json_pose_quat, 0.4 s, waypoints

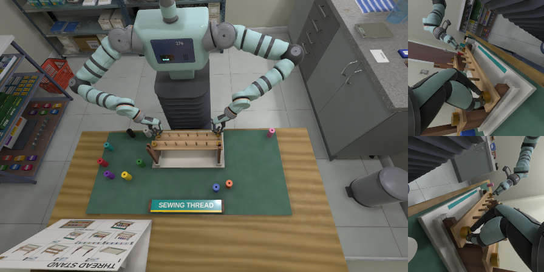R 374 -106 101, 42 9 -90, -13 99 4, 1, tips 12 29 105, 13 48 105, 6 37 62. L 371 202 99, 42 -2 -91, -6 100 -5, 2, tips 10 -29 104, 13 -50 105, 6 -36 62. Base. Camera 830 178 913, -48 -5 -88, -1 100 -5
{"right": {"position": [0.374, -0.106, 0.101], "rotation": [0.216, -0.058, 0.974, 0.035], "gripper": 0.001, "thumb": [0.012, 0.029, 0.105], "index": [0.013, 0.048, 0.105], "middle": [0.006, 0.037, 0.062]}, "left": {"position": [0.371, 0.202, 0.099], "rotation": [0.217, -0.036, 0.975, -0.017], "gripper": 0.002, "thumb": [0.010, -0.029, 0.104], "index": [0.013, -0.050, 0.105], "middle": [0.006, -0.036, 0.062]}, "base": [0.000, 0.000, 0.000]}

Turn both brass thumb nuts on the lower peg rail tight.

{"right": {"position": [0.373, -0.105, 0.096], "rotation": [0.217, 0.270, 0.937, -0.040], "gripper": 0.003, "thumb": [0.013, 0.029, 0.105], "index": [0.013, 0.052, 0.107]}, "left": {"position": [0.373, 0.205, 0.096], "rotation": [0.196, 0.299, 0.930, -0.088], "thumb": [0.016, -0.028, 0.104], "index": [0.013, -0.049, 0.106], "middle": [0.006, -0.037, 0.062]}}
